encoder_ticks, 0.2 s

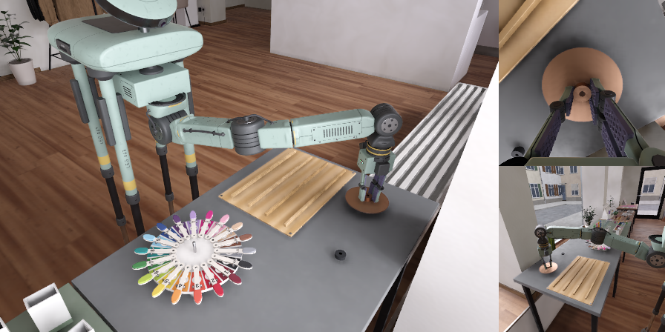R joints -2 103 -90 44 -81 99 -100, 845 282 42, 0 0 -100, 54 84 0, 24. Torso joints 551. Base. Camera 1204 -535 690, -61 57 -55, 68 73 -1
2022,3220,1023,2544,1124,3178,905,24,551,0,0,2048

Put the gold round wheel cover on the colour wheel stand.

2123,3238,1048,2674,1147,3186,939,19,551,0,0,2048
